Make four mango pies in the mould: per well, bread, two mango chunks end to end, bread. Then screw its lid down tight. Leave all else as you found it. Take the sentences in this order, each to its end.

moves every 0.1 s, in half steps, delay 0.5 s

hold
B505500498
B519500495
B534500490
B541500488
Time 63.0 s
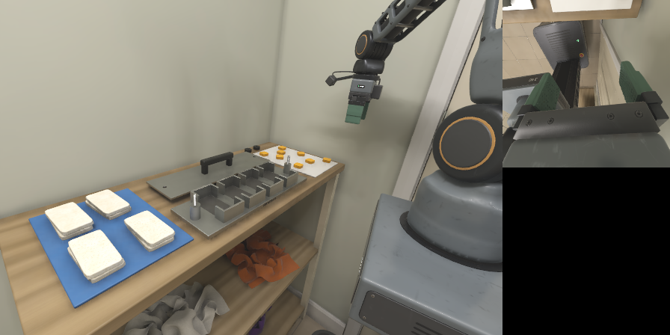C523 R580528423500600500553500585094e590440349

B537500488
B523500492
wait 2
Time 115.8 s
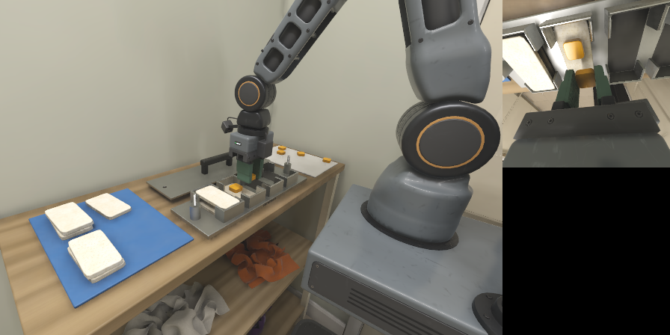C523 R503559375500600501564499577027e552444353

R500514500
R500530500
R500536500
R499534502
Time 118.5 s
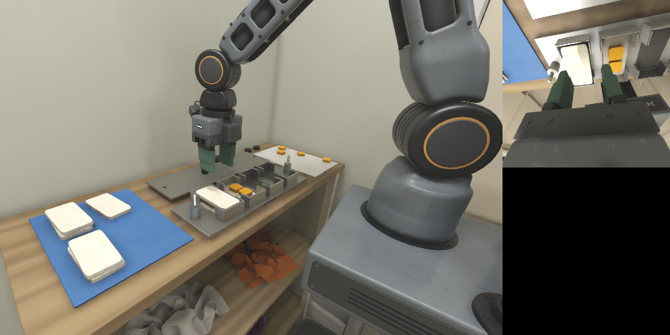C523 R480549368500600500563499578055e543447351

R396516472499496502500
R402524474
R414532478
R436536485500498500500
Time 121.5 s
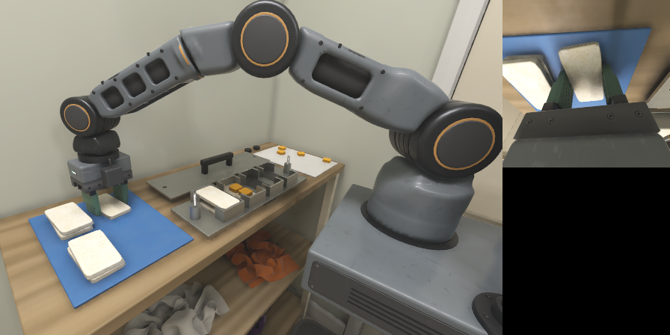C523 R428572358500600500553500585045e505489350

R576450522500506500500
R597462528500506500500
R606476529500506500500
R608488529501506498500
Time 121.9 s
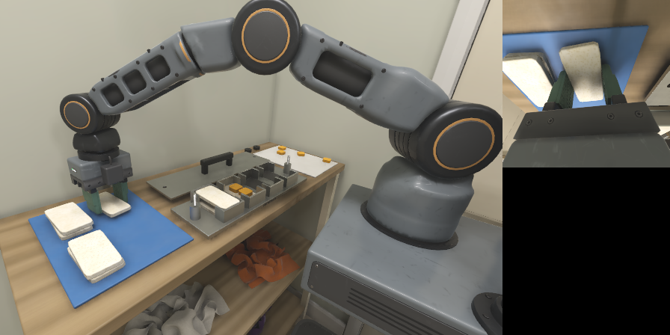C523 R429568359500600500553500585044e506485350

R608492529500506497500
R610496530498506499500
R610498530500506500500
R610500530501506498500
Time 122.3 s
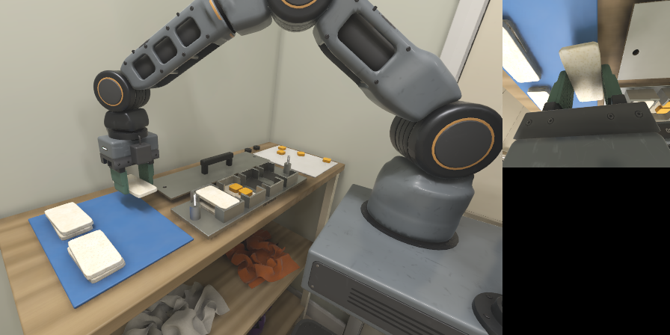C523 R448560364499600500557501582044e519466352

R607500531501506498500
R603500530
R597500528498504499500
R574500521500504497500
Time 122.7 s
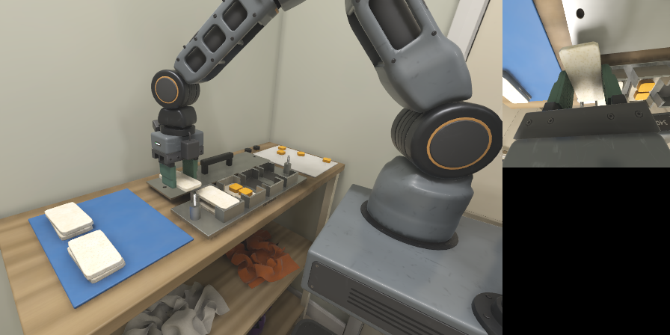C523 R471559370499600500560501580044e533454354

R550500513501504498500
R525500506
hold
hold
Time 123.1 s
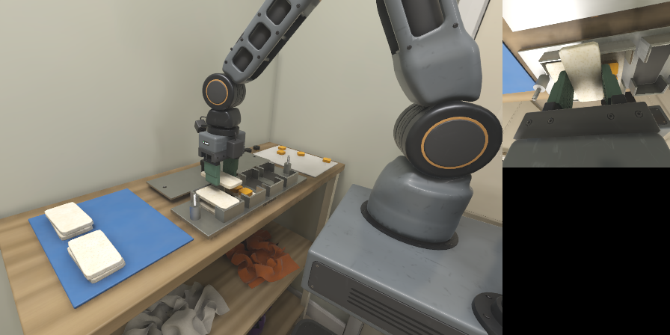C523 R493559375499600500563501578044e545447355

hold
hold
R500516500
R500530500
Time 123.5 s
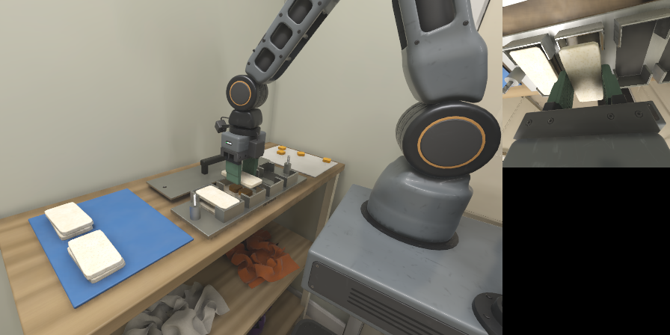C523 R500559377499600500564500577044e549445355

R500532500
R500524500500500500512
R500512500
R500506500
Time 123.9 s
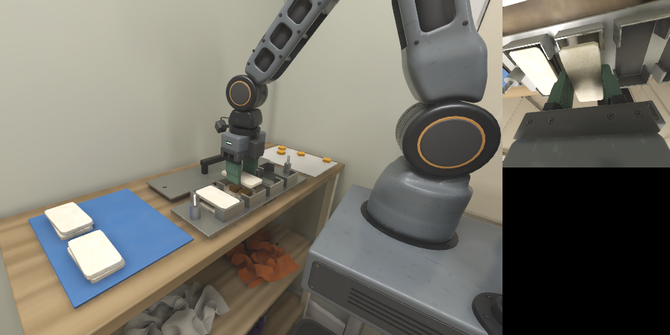C523 R499560377499600500564500577044e548445355

hold
hold
hold
hold
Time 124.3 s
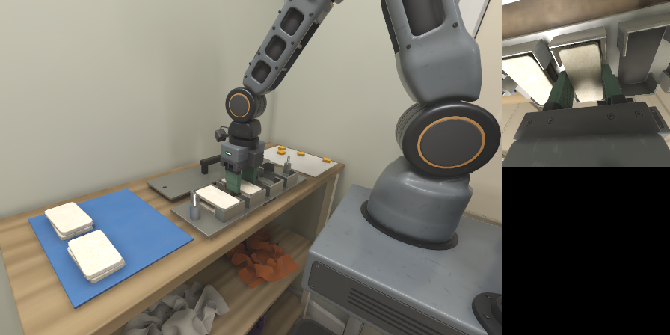C523 R499565377500600500564500577044e545447357

hold
R499476502
R495454496
R480446477
R459454452498502499505
R440468433
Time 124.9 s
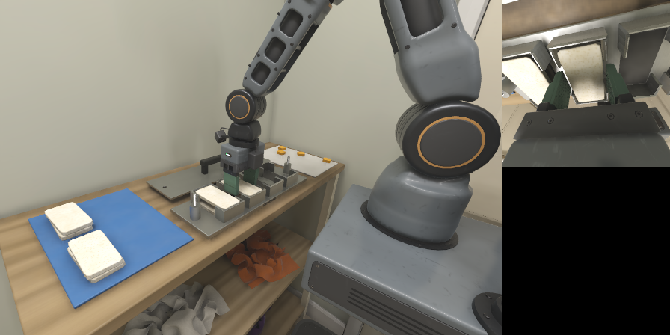C523 R499566377500600500564500577056e544447357

R432482424
R429494422
R427498420
R428500419
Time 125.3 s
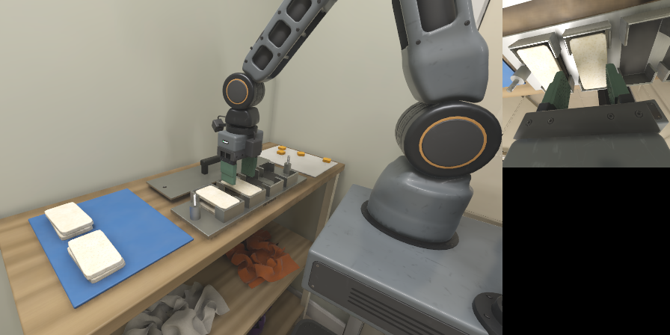C523 R495556372500600500565500576056e549445353

R428500419
R427502420500502500500
R427504420
R428506419
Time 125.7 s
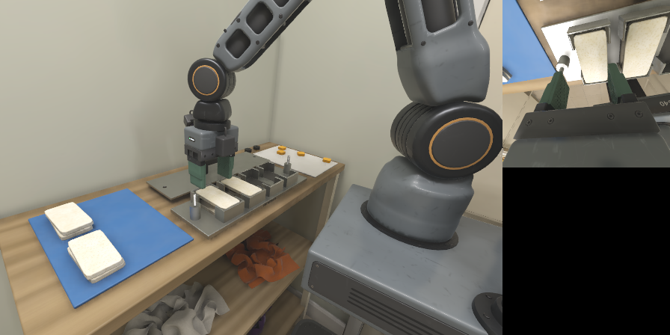C523 R480553357500600500565500576061e542447347

R430506420
R431508426
R438512433499502502500
R454516448
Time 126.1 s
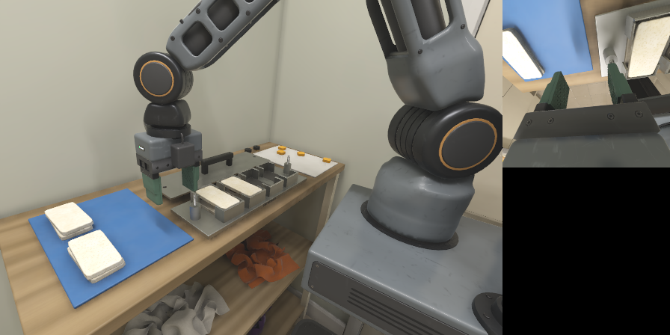C523 R465553340501600501566499575061e532453341

R471514466
R486508485
hold
R499500502
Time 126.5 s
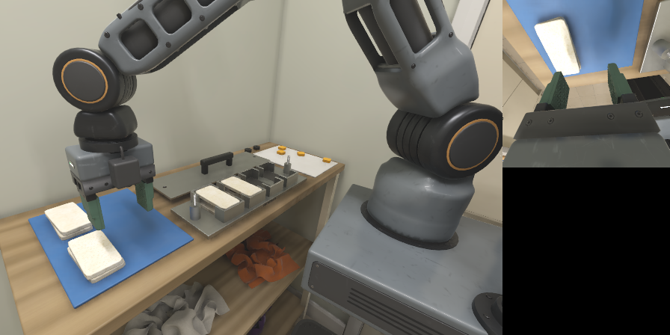C523 R451555324500600501566499575061e522462334

R499500502
R498504503
R491516508
R484532515
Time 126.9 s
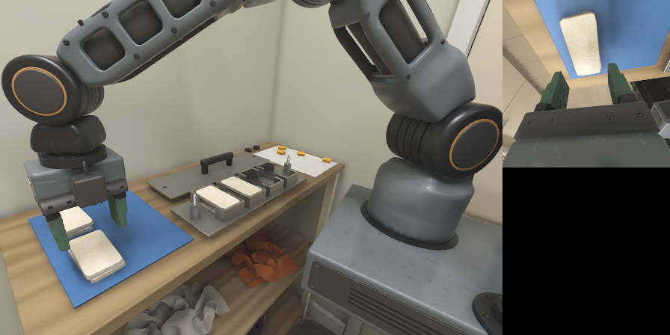C523 R447557319500600500566500575061e519466332

R484546515
R490552510
R496544505
R499530502
R500514500
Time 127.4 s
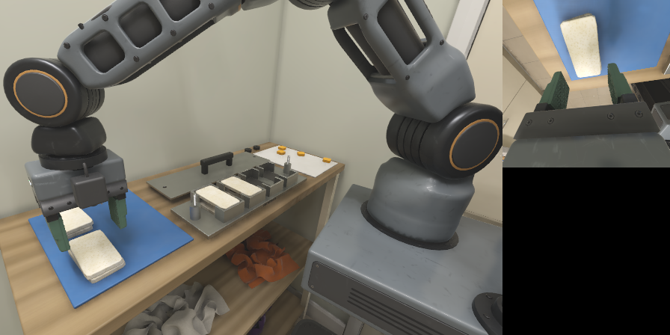C523 R446559320500600500567500575061e517468332

hold
hold
R502500501500498500482
hold
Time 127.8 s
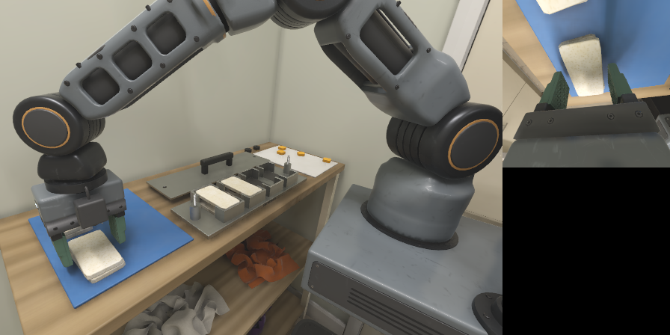C523 R444568322500600500566500575061e513473332

R500500500
hold
hold
hold
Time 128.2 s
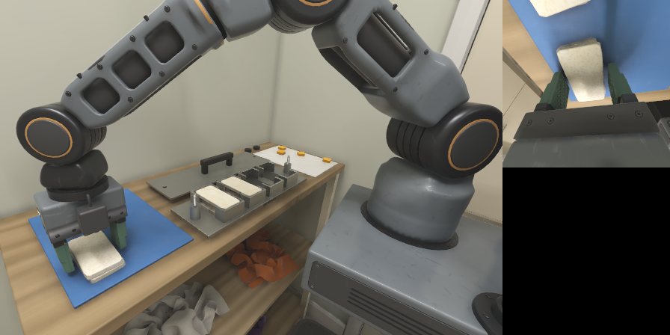C523 R443569322500600500566500575061e513474332

hold
hold
hold
hold
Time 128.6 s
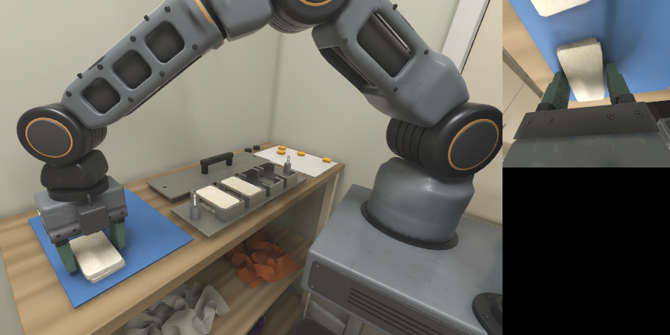C523 R444570322500600500566500575050e513474332

R503476502
R508452509
R527436530
R550438553
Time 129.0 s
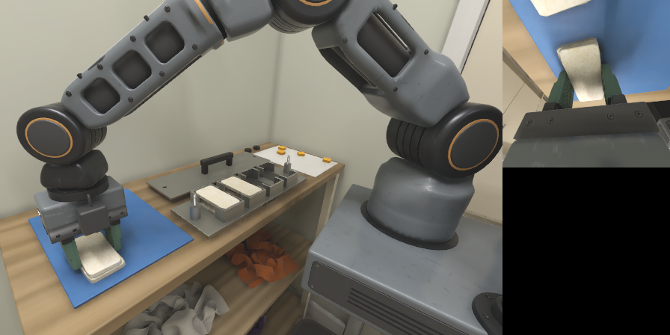C523 R444570322500600500566500575044e513474332

R567452570
R576468579
R579484584
R580490583
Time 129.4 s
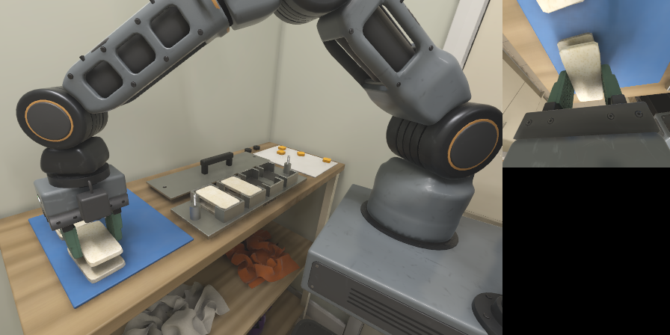C523 R446562325500600500566500575044e517468334

R582496584
R582498584
R581500586500498500500
R579500584
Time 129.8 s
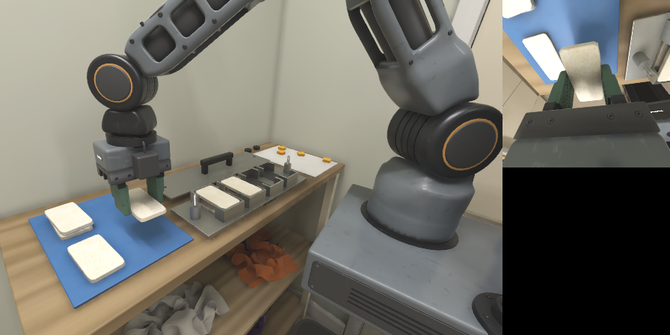C523 R461554341499600500566500575044e529455341

R579500584
R582500584
R581504586
R581508586501498498500
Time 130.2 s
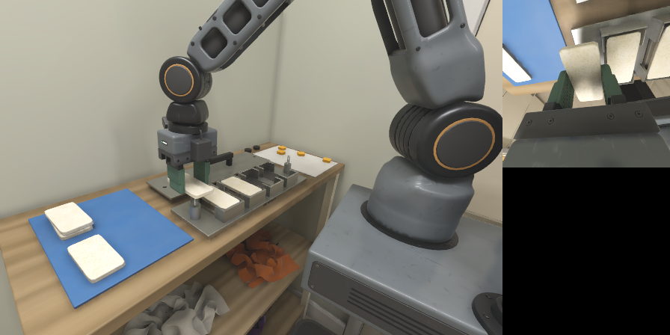C523 R478554358499600500565501576044e541448348

R576512582
R572516574
R555520556
R537522538
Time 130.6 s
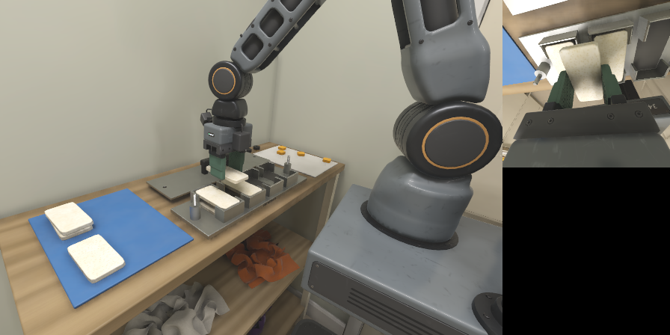C523 R495554375499600499565501576044e550444353

R516514519
hold
hold
R500500500
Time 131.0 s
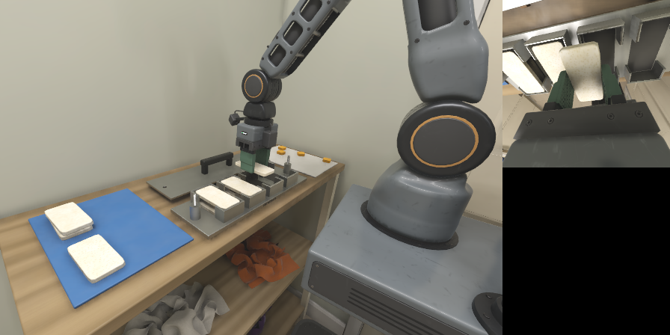C523 R510557390499600499565501576044e555444358

R500504500
R501518498
R501534498501500498500
R501544498
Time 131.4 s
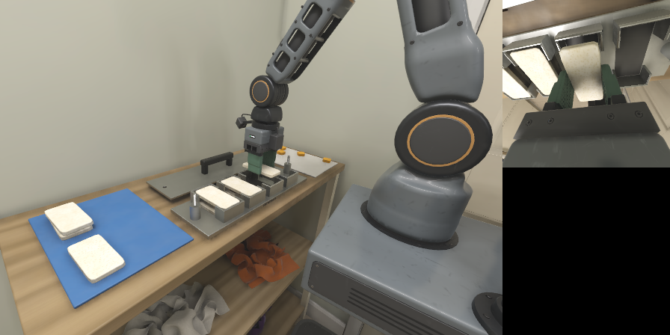C523 R512559392500600500565501576044e554444360

R500544500
R500534500
R500522500500500500512
R500510500
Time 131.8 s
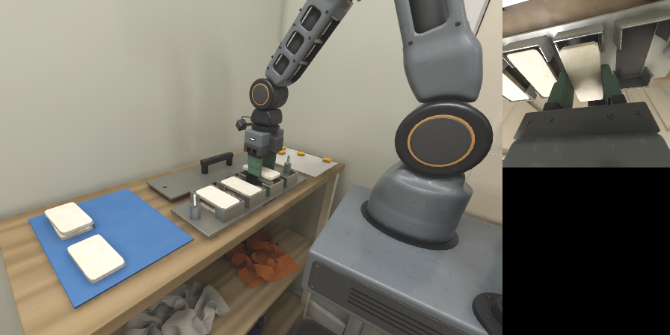C523 R512562392500600500564500576044e552445361

R500504500
hold
hold
R500500500
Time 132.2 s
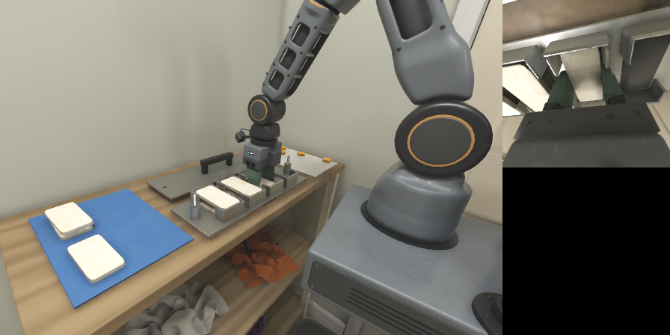C523 R512570392500600500565500576044e547448365

hold
hold
R500476500
R502452504
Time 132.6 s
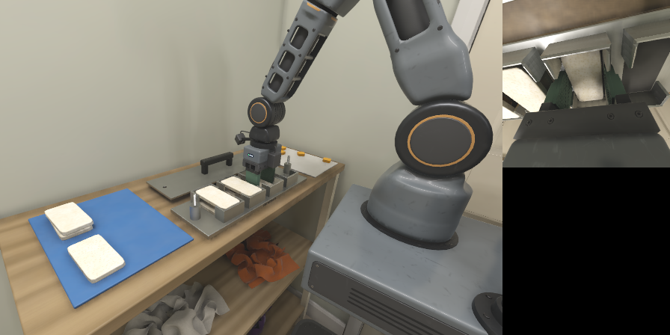C523 R512570392500600500565500576056e547449365

R509438524
R519438552500502500500
R527458580500504500500
R532482597500504500485
R535498604500504500500
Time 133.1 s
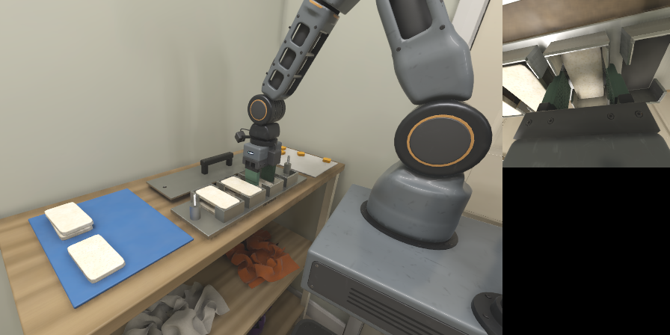C523 R512565392500600500564500576056e550447363

R536502605
R536502605501504498500
R535502606501504498500
R535504606501504498500
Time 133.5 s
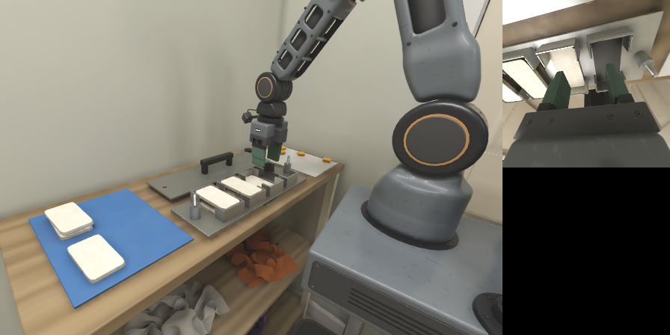C523 R517556407500600500566500575056e556445365

R536504605500504500500
R536506605
R535506604503504500500
R533510600503504500500
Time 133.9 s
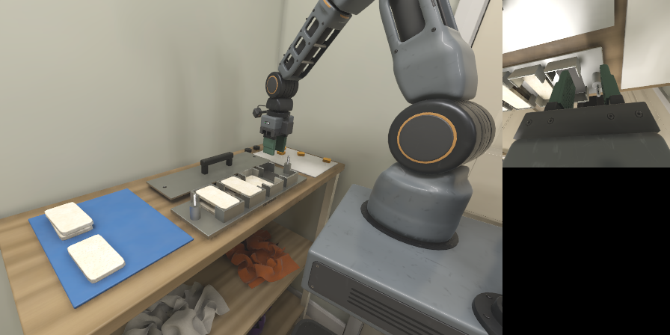C523 R524556429500600500568500573041e557450376

R530514590
R524516568500502500500
R515514546
R506508522
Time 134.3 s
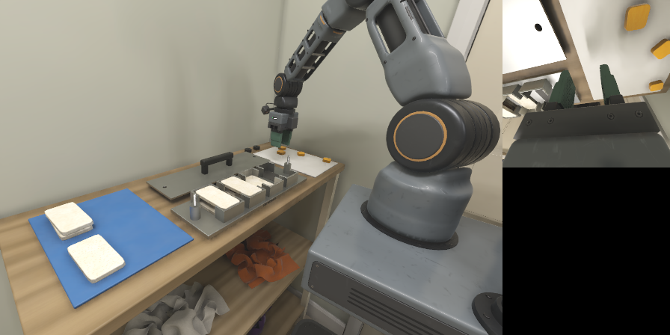C523 R532557451500600500570500571041e558457389

R502504507
hold
hold
R498516499
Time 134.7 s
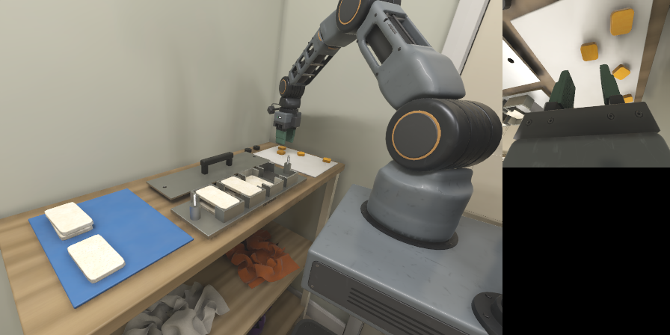C523 R537560466500600500571500570041e559465398

R497534498
R497546498
R500546497
R501536498
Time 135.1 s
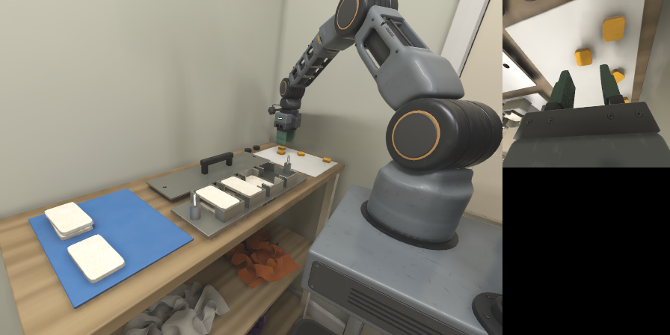C523 R537560467500600500571500570041e559466399

R500524500
R499512502
hold
hold
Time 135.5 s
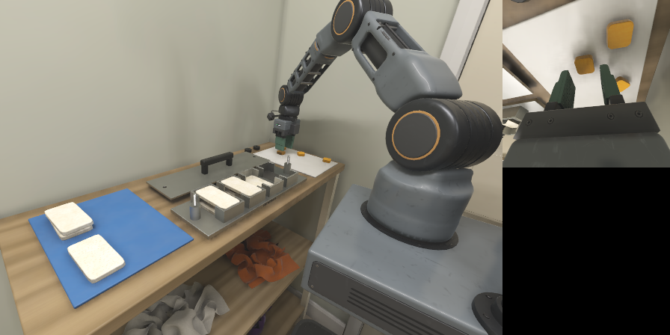C523 R537568466500600500571500570041e558470401

R500498500500500500485
R500500500
hold
hold
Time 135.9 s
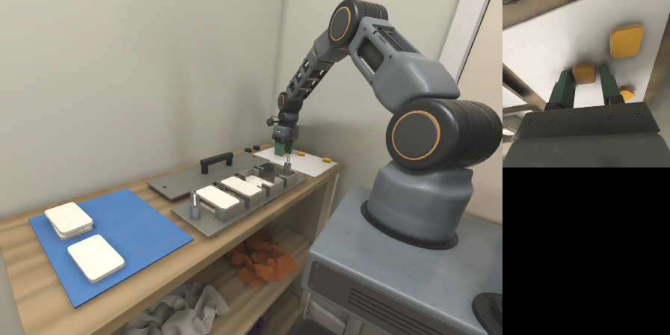C523 R537572466500600500571500570041e558471403

hold
hold
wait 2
R500480497
R497458490
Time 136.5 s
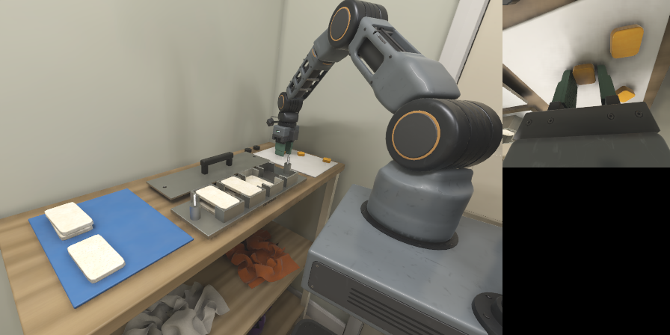C523 R537572466500600500571500570028e558471403

R486446465
R476450435500498500500
R469464414500496500500
R465476406500496500500
R463486402
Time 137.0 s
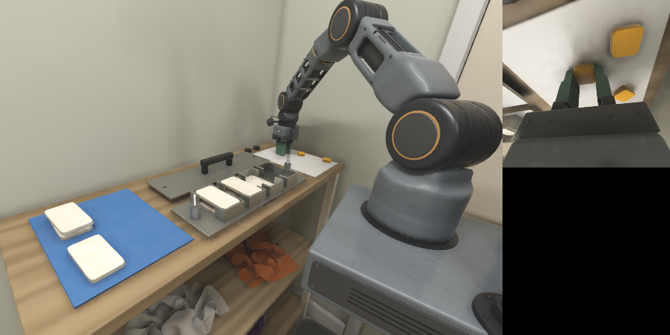C523 R537569466500600500571500570027e558469401

R465492401500496500500
R465496401
R463498402498496499500
R463498402
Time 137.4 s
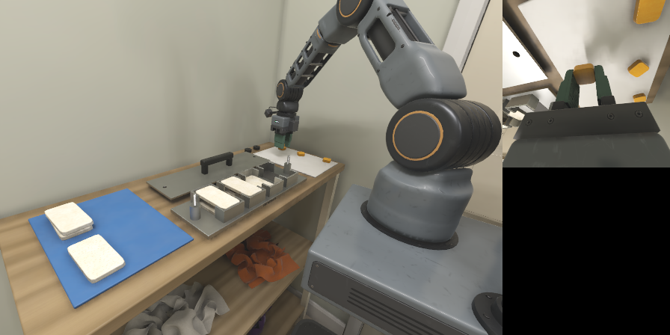C523 R532560452500600501570500572027e557458389

R465500401499496502500
R465500401499496502500
R465500401
R465500406500498500500
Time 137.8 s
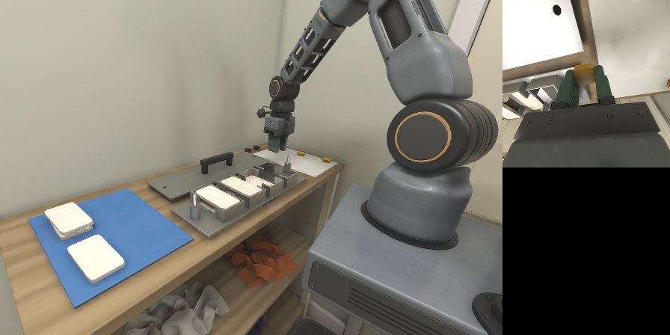C523 R525559431500600501568499573027e555450377

R468500416500496500500
R476500435
R484500455497498500500
R491500478
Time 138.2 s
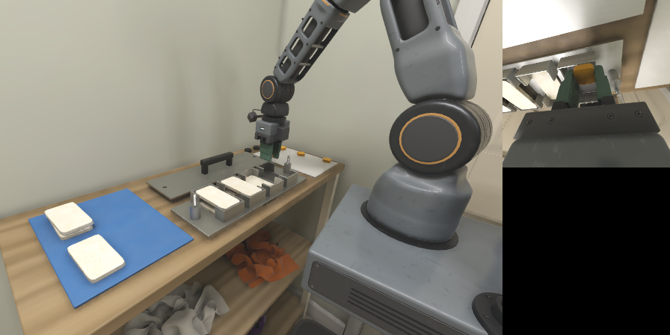C523 R517559410500600501566499575027e554446367

hold
hold
hold
R500514500
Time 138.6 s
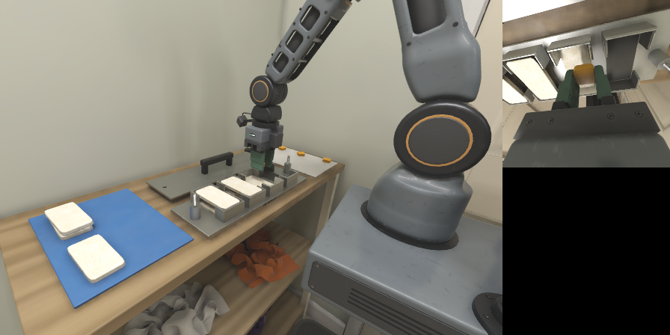C523 R512559394500600501565499576027e554444360

R500528500
R500536500
R500534500
R500526500
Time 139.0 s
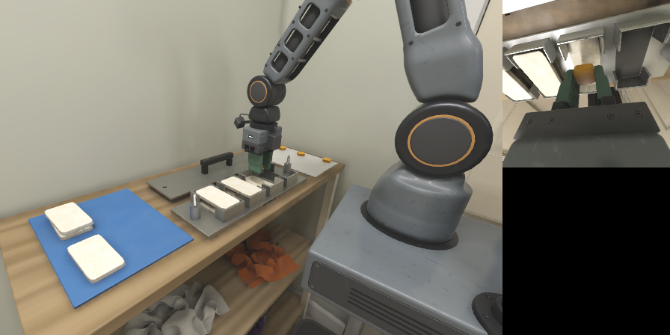C523 R511559393500600500565500576027e554444360

R500518500500500500509
R500510500
hold
hold
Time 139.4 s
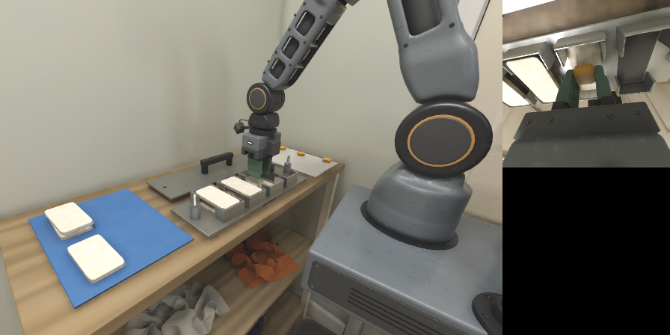C523 R511564393500600500565500576027e549447363

R502500501
hold
hold
hold
